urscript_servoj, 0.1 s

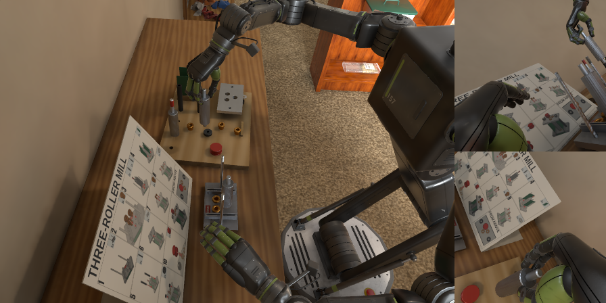R joints 85 46 -74 92 75 -67 19, 581 -189 235, 0 0 -100, 89 45 0, 23, tips 14 28 124, 25 65 126, 5 66 125, -10 43 56, -22 42 51. L joints 27 40 -26 72 138 -46 -89, 581 206 107, 44 -67 -60, -42 44 -80, 96, tips 15 12 123, 21 -106 124, 4 -106 125, -13 -107 122, -28 -104 102. Torso joints 446. Base. Camera 668 555 839, -14 -65 -74, -99 16 5
servoj([1.4879, 0.8090, -1.2966, 1.6016, 1.3109, -1.1687, 0.3306]) # right
rq_move(194) # right
set_thumb([0.014, 0.028, 0.124]) # right
set_index([0.025, 0.065, 0.126]) # right
set_middle([0.005, 0.066, 0.125]) # right
set_ring([-0.010, 0.043, 0.056]) # right
set_little([-0.022, 0.042, 0.051]) # right
servoj([0.4734, 0.6898, -0.4498, 1.2634, 2.4166, -0.7999, -1.5596]) # left
rq_move(0) # left
set_thumb([0.015, 0.012, 0.123]) # left
set_index([0.021, -0.106, 0.124]) # left
set_middle([0.004, -0.106, 0.125]) # left
set_ring([-0.013, -0.107, 0.122]) # left
set_little([-0.028, -0.104, 0.102]) # left
set_torso([0.446])
set_base([0.000, 0.000, 0.0000])

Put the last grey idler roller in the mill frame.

servoj([1.5287, 0.7261, -1.2906, 1.6611, 1.2737, -1.2406, 0.4635]) # right
rq_move(234) # right
set_thumb([0.017, 0.050, 0.117]) # right
set_index([0.022, 0.052, 0.121]) # right
set_middle([0.006, 0.055, 0.120]) # right
set_little([-0.021, 0.042, 0.051]) # right
servoj([0.4727, 0.6895, -0.4492, 1.2626, 2.4171, -0.8006, -1.5609]) # left
set_base([0.000, 0.000, 0.0002])
